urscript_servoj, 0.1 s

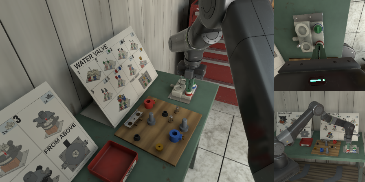R joints 18 65 53 0 61 37, 669 -271 57, 0 0 -100, -82 -57 0, 4. Torso joints 472. Camera 137 208 596, 73 -30 -62, -44 -90 -7
servoj([0.3220, 1.1367, 0.9337, 0.0028, 1.0690, 0.6452])
rq_move(246)
set_torso([0.472])

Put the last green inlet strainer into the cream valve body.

servoj([0.3198, 1.1357, 0.9407, -0.0050, 1.0596, 0.6510])
rq_move(211)
